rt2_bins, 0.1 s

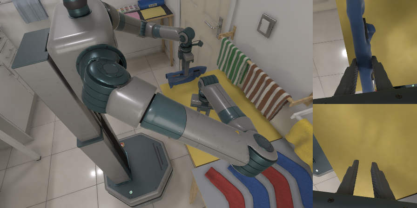R 452 -131 851, 0 0 -100, 85 -53 0, 30. L 507 221 878, 0 0 -100, -2 -100 0, 31. Base. Camera 132 -585 1641, 12 63 -77, 95 -30 -9

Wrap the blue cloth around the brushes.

0 128 125 128 128 128 121 196 128 122 128 128 128 128 203 128 128 128
